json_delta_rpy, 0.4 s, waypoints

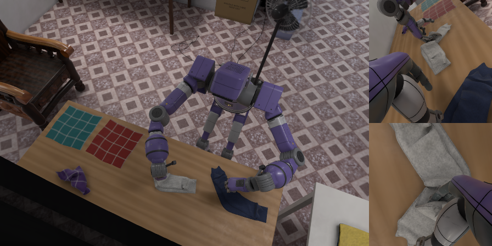R 535 -211 866, -63 -52 -58, 45 36 -82, 60, tips 15 13 124, 24 80 125, 6 95 125, -10 40 66. L 512 195 962, 1 0 -100, -26 97 0, 24, tips 15 -19 124, 15 -74 125, 7 -43 74, -10 -40 66. Base. Camera 948 116 2184, -47 -21 -86, -43 90 1

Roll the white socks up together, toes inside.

{"right": {"position": {"x": -5.3, "y": -3.9, "z": 27.4}, "rotation": {"roll": 11.8, "pitch": -13.4, "yaw": -1.7}, "grip": 0.55, "thumb": {"thumb_x": 0.1, "thumb_y": -0.2, "thumb_z": 0.0}, "index": {"index_x": 0.0, "index_y": 0.2, "index_z": 0.0}, "middle": {"middle_x": 0.0, "middle_y": -13.8, "middle_z": 0.1}, "ring": {"ring_x": 0.0, "ring_y": 0.0, "ring_z": 0.1}}, "left": {"position": {"x": -0.6, "y": -0.1, "z": 0.3}, "thumb": {"thumb_x": -0.1, "thumb_y": 0.3, "thumb_z": -0.3}, "index": {"index_x": -0.1, "index_y": 0.3, "index_z": 0.0}, "middle": {"middle_x": 0.0, "middle_y": -0.1, "middle_z": 0.2}, "ring": {"ring_x": 0.0, "ring_y": 0.0, "ring_z": 0.1}}, "base": {"forward": -0.2, "left": 0.1, "turn_left": 0.0}}
